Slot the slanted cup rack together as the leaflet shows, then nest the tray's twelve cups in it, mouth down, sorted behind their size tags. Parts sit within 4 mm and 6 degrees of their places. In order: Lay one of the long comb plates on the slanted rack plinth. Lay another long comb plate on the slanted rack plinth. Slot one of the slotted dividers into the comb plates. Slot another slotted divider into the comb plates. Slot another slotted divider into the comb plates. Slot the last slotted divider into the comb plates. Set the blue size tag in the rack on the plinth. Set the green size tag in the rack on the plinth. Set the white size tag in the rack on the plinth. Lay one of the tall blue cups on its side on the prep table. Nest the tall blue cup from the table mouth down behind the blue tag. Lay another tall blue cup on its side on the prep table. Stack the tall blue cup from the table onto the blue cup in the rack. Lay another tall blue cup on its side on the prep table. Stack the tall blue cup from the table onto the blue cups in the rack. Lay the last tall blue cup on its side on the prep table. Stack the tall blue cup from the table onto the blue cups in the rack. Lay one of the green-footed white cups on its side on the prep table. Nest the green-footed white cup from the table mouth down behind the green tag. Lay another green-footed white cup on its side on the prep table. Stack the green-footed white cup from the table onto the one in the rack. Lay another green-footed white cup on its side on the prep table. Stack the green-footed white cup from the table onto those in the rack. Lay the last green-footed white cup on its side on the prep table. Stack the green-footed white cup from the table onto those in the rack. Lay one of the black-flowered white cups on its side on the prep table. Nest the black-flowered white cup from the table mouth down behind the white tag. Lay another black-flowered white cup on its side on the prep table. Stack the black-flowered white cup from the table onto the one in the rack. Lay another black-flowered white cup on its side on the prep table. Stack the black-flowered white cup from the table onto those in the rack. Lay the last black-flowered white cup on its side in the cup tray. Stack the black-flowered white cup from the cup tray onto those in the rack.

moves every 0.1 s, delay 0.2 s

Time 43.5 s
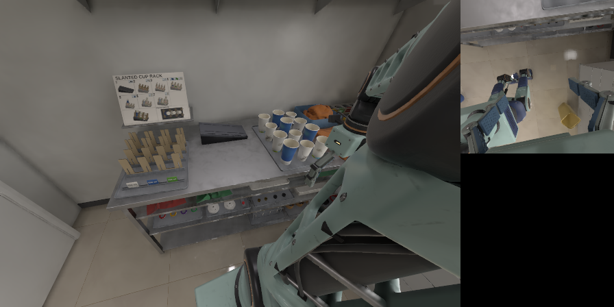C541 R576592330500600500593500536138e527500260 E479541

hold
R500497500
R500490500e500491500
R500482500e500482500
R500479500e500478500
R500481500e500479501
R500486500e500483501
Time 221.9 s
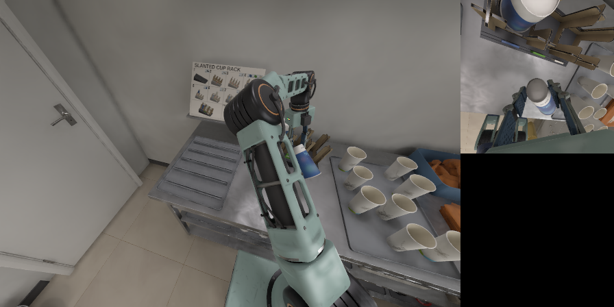C547 R575618379519598490594485530053e511537315 E517547

R504445530525514508500
R503447530524514508500
R503449530525514508500
R505459530525514508500e503483481
R504468531526514509500e500487483
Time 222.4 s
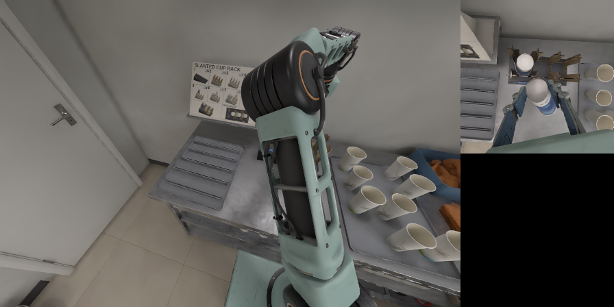C547 R577587395506595531600494499053e518521303 E517547

R504484530525514508500
R503498526522512507500
R502506518516509505500
R502508510510506503500
R501506504
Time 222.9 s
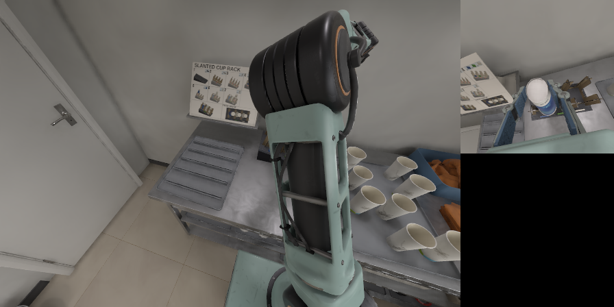C547 R579573411505573568596516475053e519515295 E517547

hold
hold
hold
hold
R499502500501500501500
R499505500501500503500
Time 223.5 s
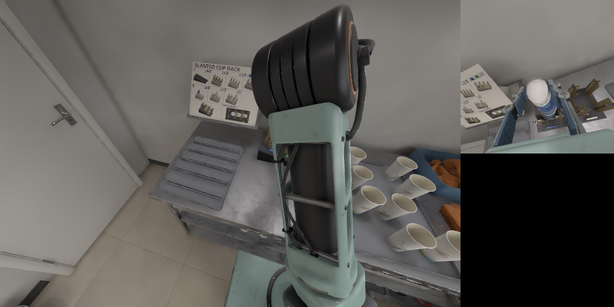C547 R579576413507567574594521472053e520514294 E517547

R497515500501500504500
R495525500501500504500e502502504
R493534502e500505507
R492539502e499507510
R492539502e498508511
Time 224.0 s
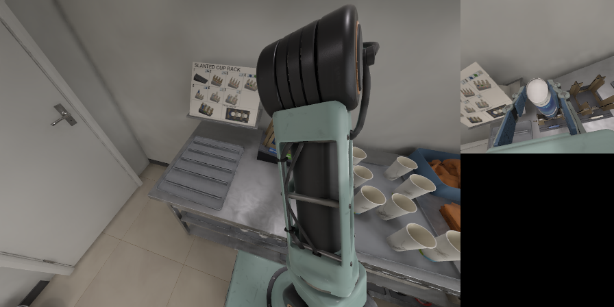C547 R578582413504566575592526472053e521514295 E517547

R493533502e498508510
R493529501e498508510
R494527501e497509510
R494526502499499500500
R494526502
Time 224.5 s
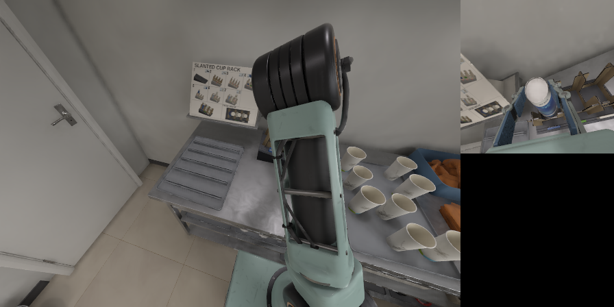C547 R575600414504565576592527472056e520518300 E517547

R495522502499500500493
R496518502
hold
hold
R498504501
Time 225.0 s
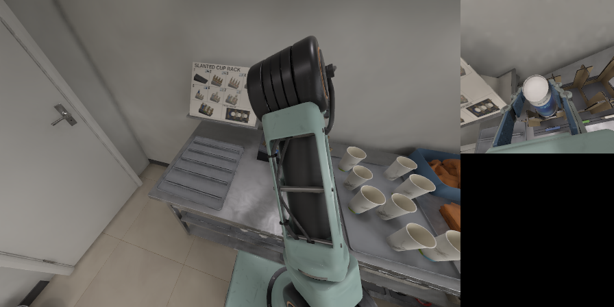C547 R573609415504565576592526472059e519521304 E517547

hold
hold
hold
R499501502
hold
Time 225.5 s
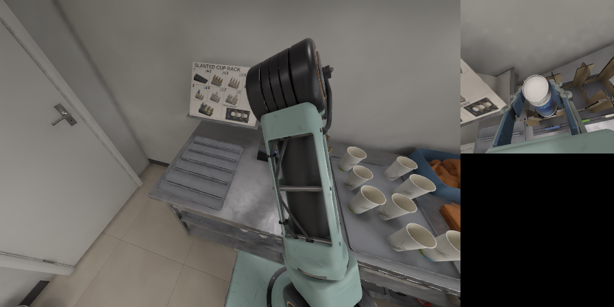C547 R573610415504565576592526472059e519522304 E517547

R499504502501500501500
R498509503
R497515503
R496520503
R496521503
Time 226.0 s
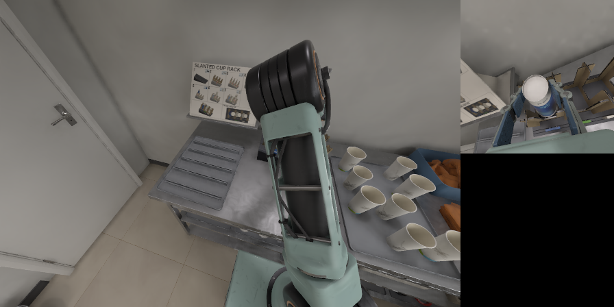C547 R573611416504564576592527472059e519522305 E517547

R496519503
R497514504
hold
hold
hold
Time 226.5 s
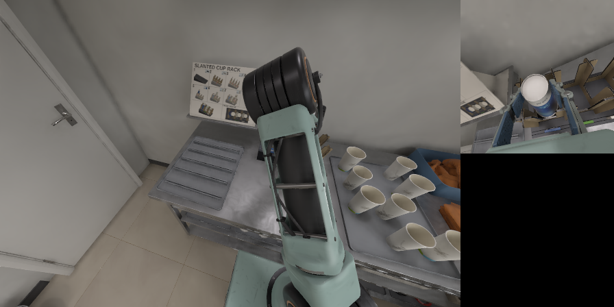C547 R572615416504564577592527472061e518525308 E517547

R498506502
R499504502
R499502501
R500499501500500500500
R500498501
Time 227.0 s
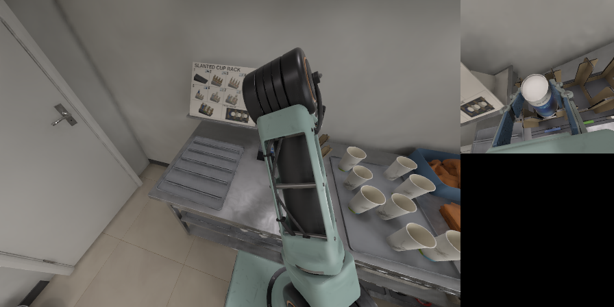C547 R572616416504564577592527472061e518525307 E517547

R501498501501500499500
R501500501
R500504501
R499507501501500500500
R498508501
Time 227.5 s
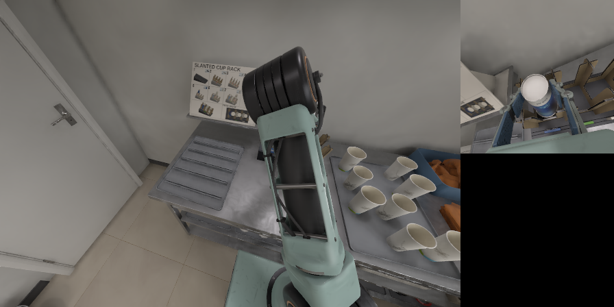C547 R572615416505564577592526472061e518524307 E517547

R498509502
R498510502499500500500
hold
hold
hold
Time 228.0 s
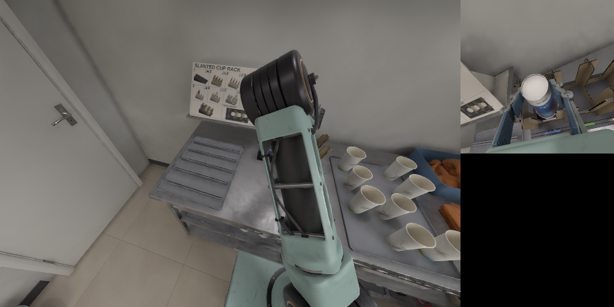C547 R572616416505562578592527472061e517526308 E517547

hold
R498508502498500500522
hold
hold
hold
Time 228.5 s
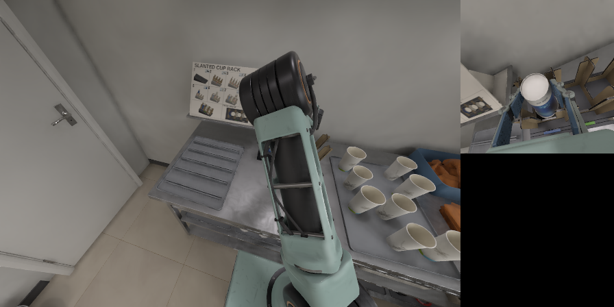C547 R571618416506563577592526472070e517526308 E517547

hold
hold
R501494499
R503487498
R505476497501500501500e503489490
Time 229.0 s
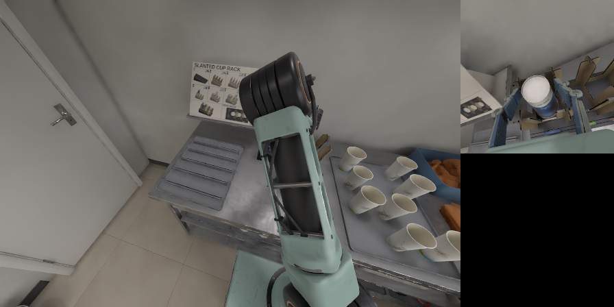C547 R571618416506563577592526472084e517526308 E517547

R508470496501501502500
R512473489500504506500
R517481481500508511500
R522493471499512518500
R525503463498516523500
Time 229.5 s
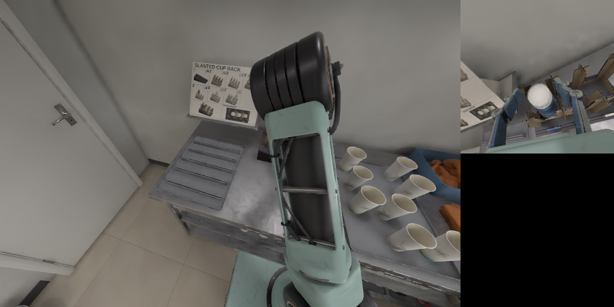C547 R576606412505563577589532468084e520520302 E517547

R527508460498517526500
R527509460498517527500
R527510459497518527500e521495496
R526510459497518527500e520497497
R527510458497518527500e522499499
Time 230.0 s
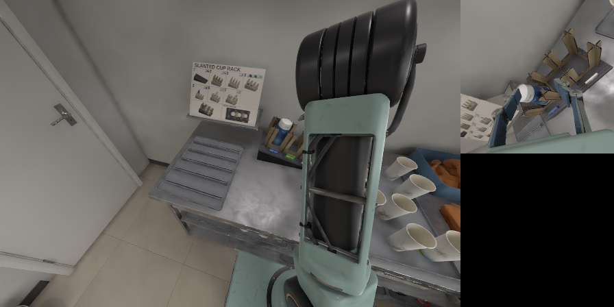C547 R590607392499566575554564445084e531513295 E517547

R528509458498518527500
R527509459498517526500
R527509460497518527500
R526509460497517527500
R526509460498517526500
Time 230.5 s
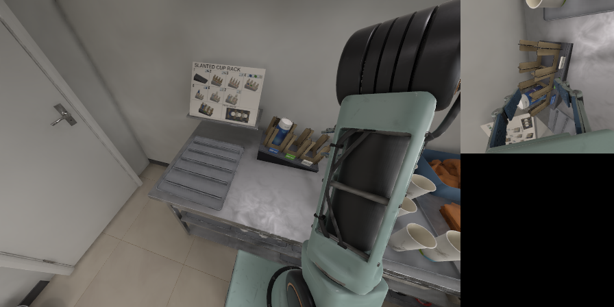C547 R604612370490566574496574433084e544512295 E517547

R526509460498518526500e531511508
R527509460497518527500e533514508
R527509460497517527500e537515504
R527509459498517527500e539516501
R526508460498518526500e539517499
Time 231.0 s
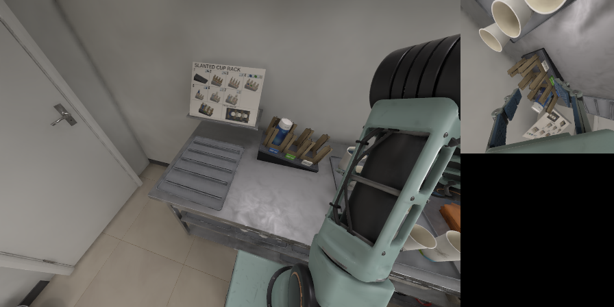C547 R619617348482563576441555441084e561517297 E517547

R526508461498518526500
R525508461498517525500
R524508463498515524500
R518506473498512518500
R512504483499508511500
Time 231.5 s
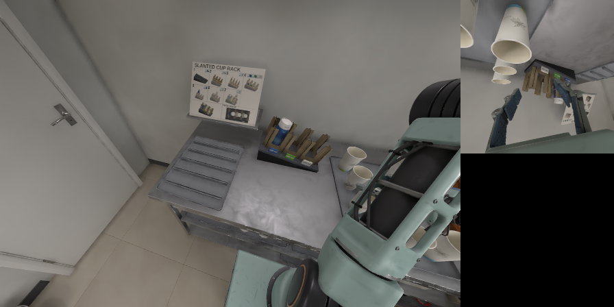C547 R633621326479556580407514465084e582526296 E517547

R505502492499504505500
hold
hold
hold
R500505501500500500460
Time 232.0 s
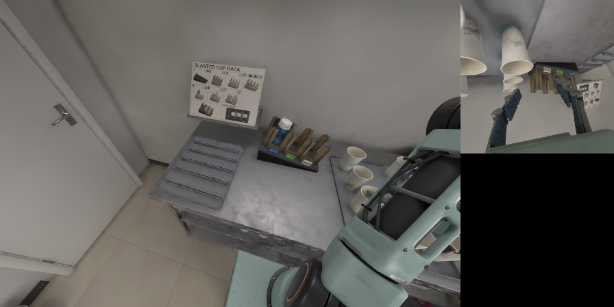C547 R638623320478554581403499475084e591530293 E517547

R500512503500500500460e505509506
R500522505500500500460e508515509
R499530506500500499460e510519509
R499532507500500499469
R498529507
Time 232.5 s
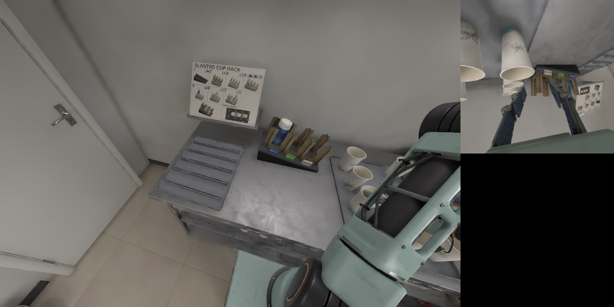C547 R637630321478554581403499475051e593534295 E517547

R499521506
R499513504
R499506501
R499502500
hold
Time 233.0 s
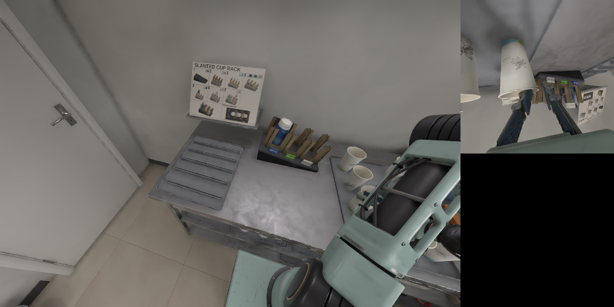C547 R637641324479554581403500474027e597541298 E517547

hold
R500500500500500500473
hold
hold
hold
hold
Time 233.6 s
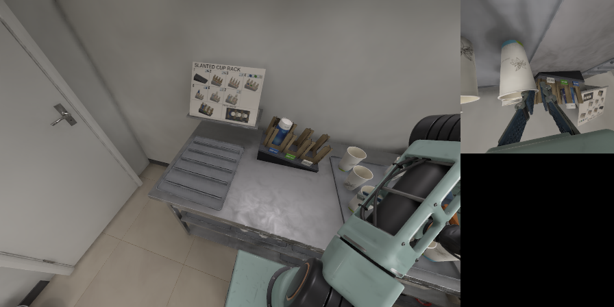C547 R636641324479554581403500475010e597542298 E517547

hold
R499496500499500500500
R497489501498499499500
R490482505494498497500
R478479511489496494500e454469512
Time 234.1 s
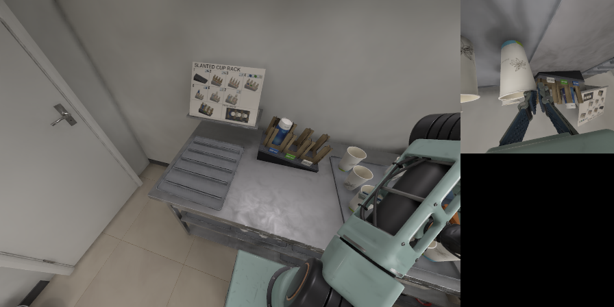C547 R636640324479555581403500475006e596541298 E517547

R466483517483494491500e435464516
R458493521479493489500e423466515
R454502522476492487500e418472511
R453508522476492487500e419482509
R454512522476492487500e421494509
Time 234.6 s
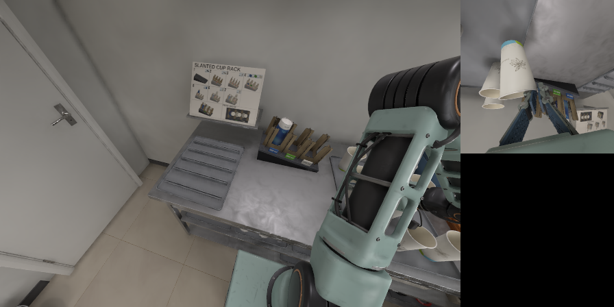C547 R620633332483578560407506465006e570525304 E517547

R454517523476492487500e423508512
R452522524475492486500e422522516
R451525524475492486500e422536519
R452526524475492486500
R452526524475492486500
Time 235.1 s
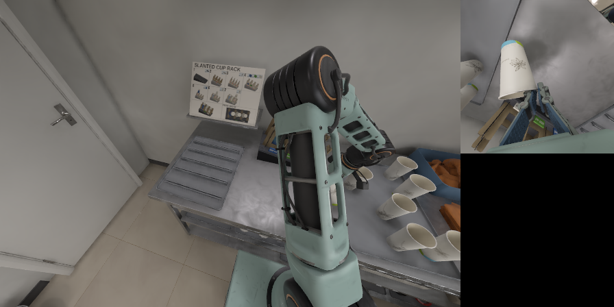C547 R595642344500598517415509448006e527525310 E517547

R454525523476492487500
R456526522478493488500
R463526518482494490500e472555508
R476525512488496493500e484543506
R487520506494498497500
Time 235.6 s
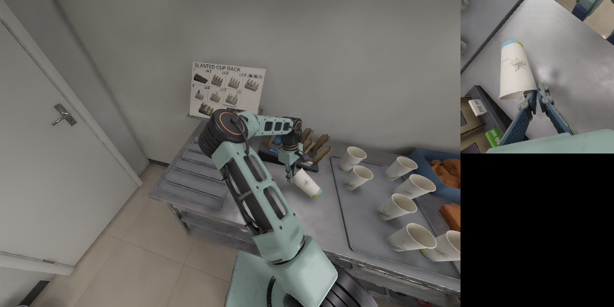C547 R570656356525593475426502433006e495555317 E517547

R495514502
R499507500
hold
hold
hold
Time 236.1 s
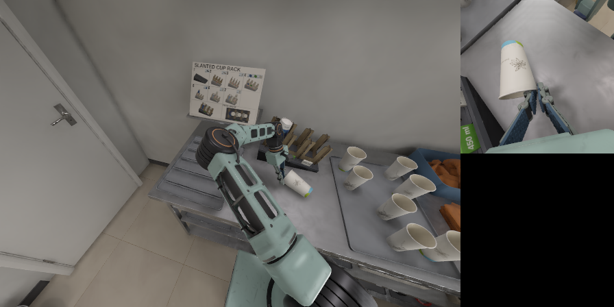C547 R565664359530590468428500431006e490568319 E517547

R501500500500500500540
R501500500500500500540
R500500500500500500540
R499500500500500500540
R500500500500500500540
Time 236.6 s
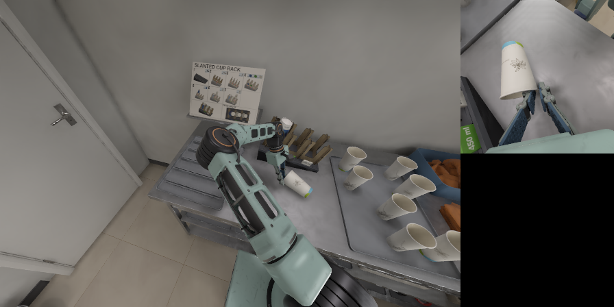C547 R565664359530590468428500431017e490568319 E517547

R500500500500500500540
R500500500500500500537
hold
hold
hold
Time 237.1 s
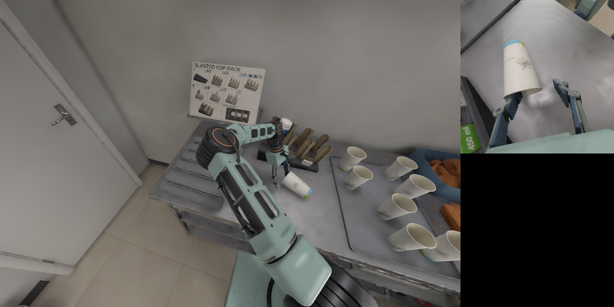C547 R565664359530590468428500431087e490568319 E517547

R498499502501500502500
R495497506504500504500
R492492510509500509500
R490485515515500514500
R496475515518500517500
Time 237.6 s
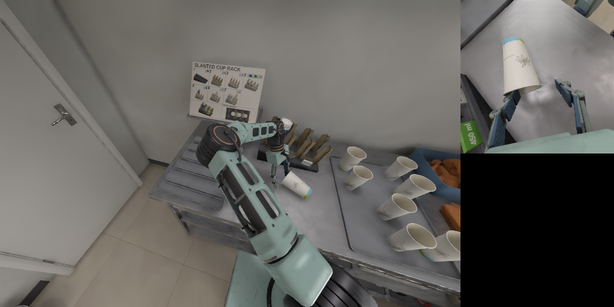C547 R563663360526592472428500431088e491566319 E517547

R508466511519500518500e532448492
R521467504518500517500e541451493
R531476494517500516500e550457495
R534490485515500515500
R533502479515500515500
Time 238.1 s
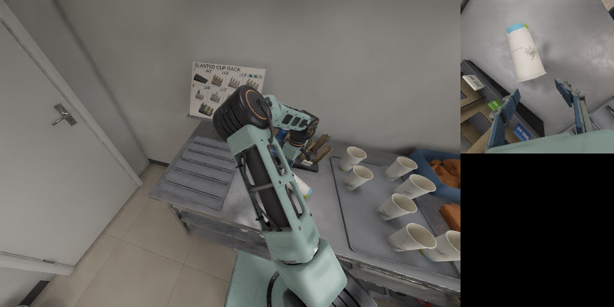C547 R567648365496600504428500431088e505541315 E517547

R529510477516500515500
R525512477517500516500e564498505
R523513476517500517500e568510508
R524515475519500518500e577521508
R523517476520500518500
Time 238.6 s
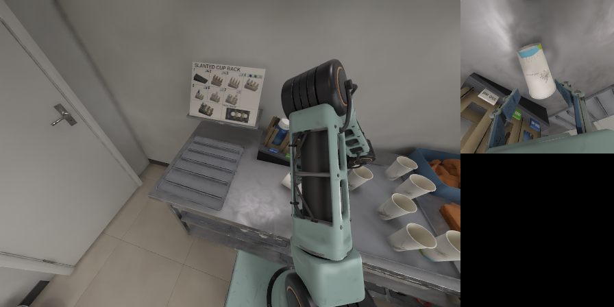C547 R583651354468589533428500431088e537530316 E517547

R521521479519500518500
R516524484517499517500
R510526489515500515500
R506523493512500511500
R503517496509501507500e528533495
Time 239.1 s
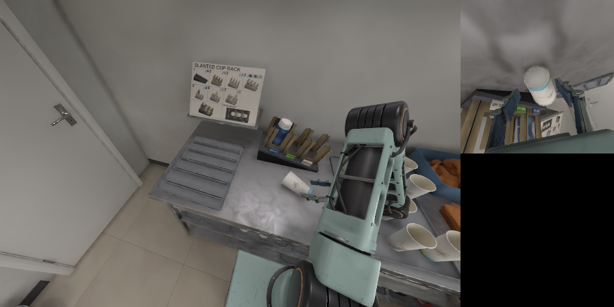C547 R594662344443559558428499430088e578548317 E517547

R501510498505501504500e514521498
R500504498
hold
hold
hold
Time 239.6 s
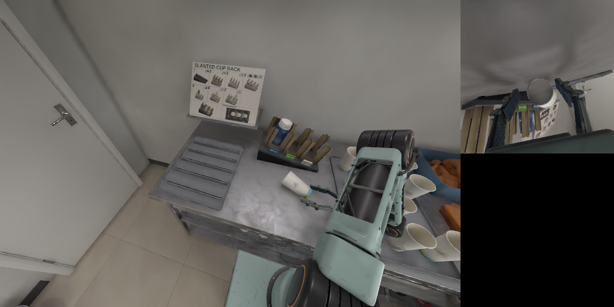C547 R595668342439546564428500431088e592564315 E517547

R500500500500500500462
hold
hold
hold
hold
hold
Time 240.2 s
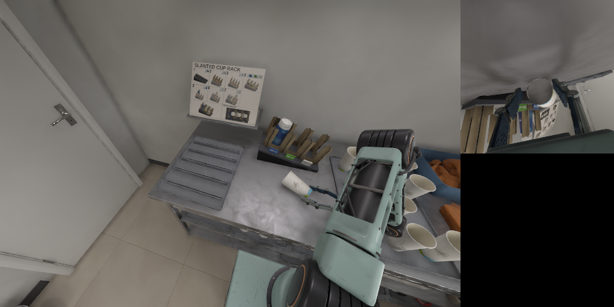C547 R595668342439546564428500431069e592563315 E517547

hold
hold
R500496501500499499500
R500487503500498498500
R501474509502495493500
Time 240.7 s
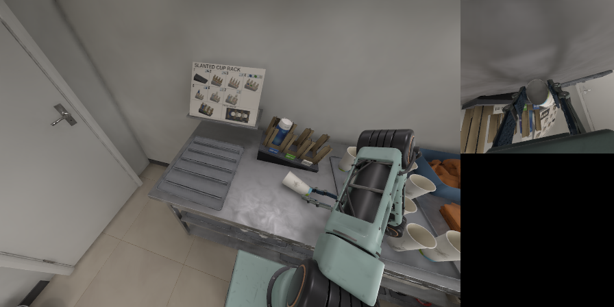C547 R595668342439546564428500431053e592563315 E517547

R501460517505490487500
R502449524506486482500e463454500
R502445529507483478500e457453497
R502446531508481476500e459456493
R503444532509481475500e461459489
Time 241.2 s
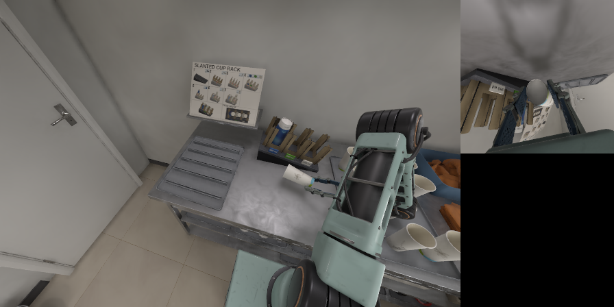C547 R596651349439553559439517422051e581547315 E517547

R503444532509481475500e463465486
R503444532509481476500e467470485
R503445532509482476500e471474485
R503444532509482476500e474478485
R503447532509481475500
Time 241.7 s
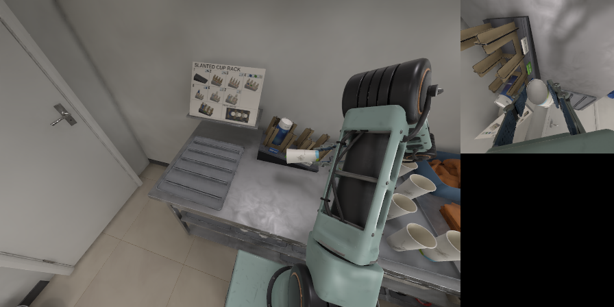C547 R597621366449571549485548414051e561526309 E517547

R503452532509481475500
R503459533509482476500
R504467533509482475500
R504475534509481475500
R503480533509482475500e486501502
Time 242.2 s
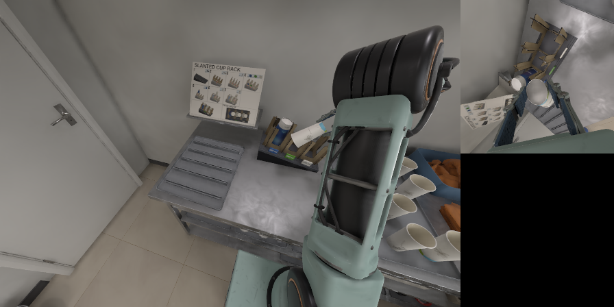C547 R599594383469583547539556427051e549518302 E517547

R503485533509482475500e486501503
R502488532509482475500e488501503
R503496530508483478500
R502508524507487482500
R502516516505491488500
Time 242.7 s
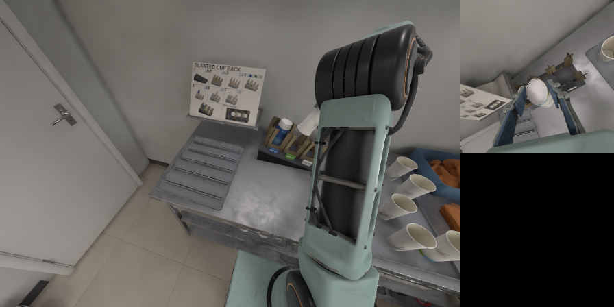C547 R600584401491584553583536457051e543518303 E517547

R500519507503496494500
R501515502501499498500
hold
hold
hold
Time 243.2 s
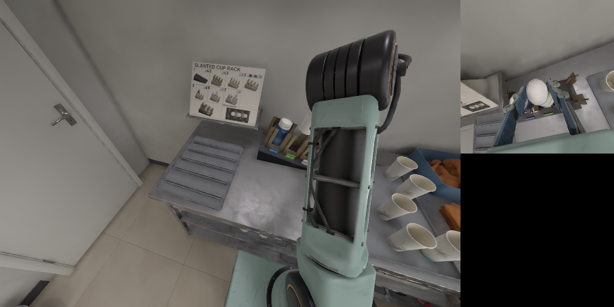C547 R601590408499581559594521472051e541520305 E517547

hold
R500501500501500501500
R500503500501500503500
R500509499501500504500
R498517500502500505500
R495527501502500504500
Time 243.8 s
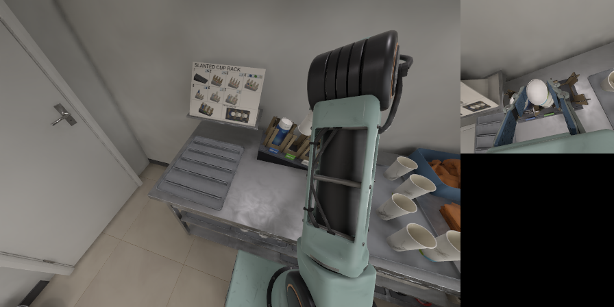C547 R601591408498580559593523472051e542520305 E517547

R493534501501500502500e500507508
R491539502500500501500e498509510
R492539503e499510511
R493536502
R494531501
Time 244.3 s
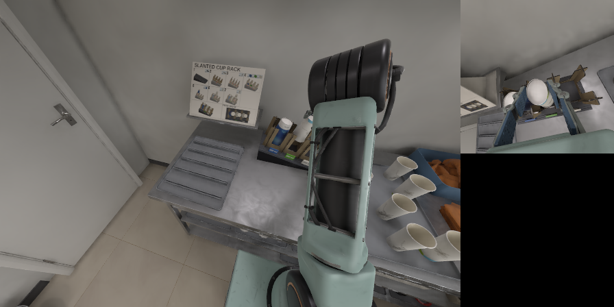C547 R598606409493579561592529473051e543523308 E517547

R494525501
R496521501
R497518501
R497516501
R497512501
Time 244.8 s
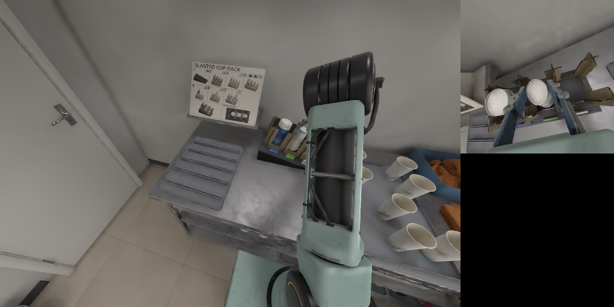C547 R595622410493579561592529472051e544527312 E517547

R498508500
R499504500
hold
hold
R499500500500500500531
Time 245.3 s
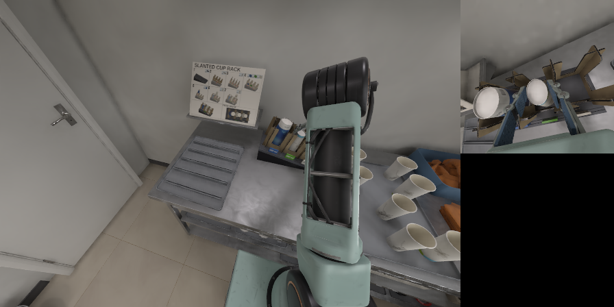C547 R594628410493579561592529472051e544529314 E517547

hold
hold
hold
hold
hold
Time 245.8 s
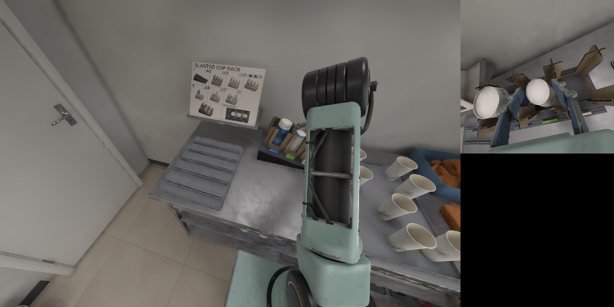C547 R594628410493579561592529472078e544529314 E517547

R501499500
R502494500
R503487499
R505476498e496494495
R508469497500501501500
R511471495498505506500
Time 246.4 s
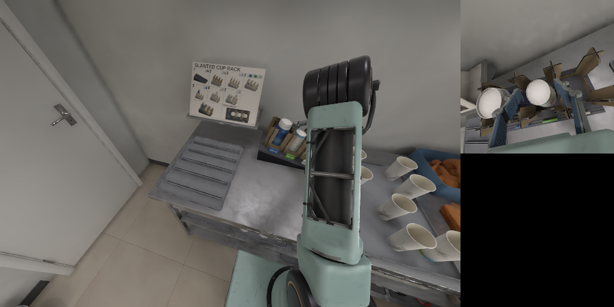C547 R594625410493579561592529472083e544528313 E517547

R516479492497510511500
R521491488496515517500
R524500486495518521500
R527505484494520524500
R526506484494520524500
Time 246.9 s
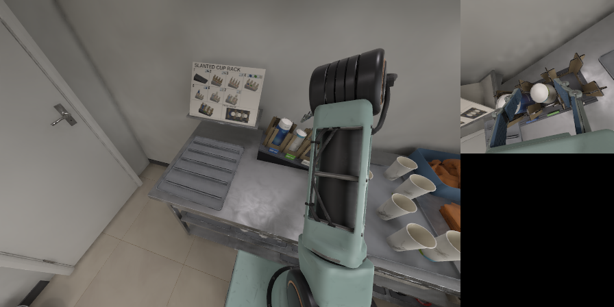C547 R601613407489580559581541459082e547526311 E517547

R526506483494520524500
R526505484494521524500
R526505484494521524500e530517503
R526505484494520524500e530518502
R526505484495520524500
